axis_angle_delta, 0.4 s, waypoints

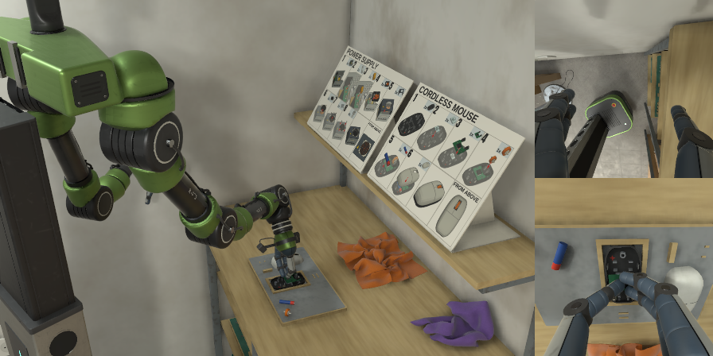R 581 -98 901, 6 1 -100, 33 94 3, 0, tips 0 -8 145, 12 3 145, -12 8 147. L 507 401 993, -9 6 -99, 83 -55 -10, 126, tips 0 75 145, 12 -74 147, -12 -74 147. Camera -437 -1147 1972, 60 66 -46, 73 -68 -3

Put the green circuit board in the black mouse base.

right position: 0.1 0.0 -0.9; rotation: 0.85 -0.16 0.50 0.1; thumb: 0.0 0.3 -0.1; index: 0.0 -0.1 -0.1; middle: 0.0 -0.4 -0.2
left position: 0.0 0.0 0.0
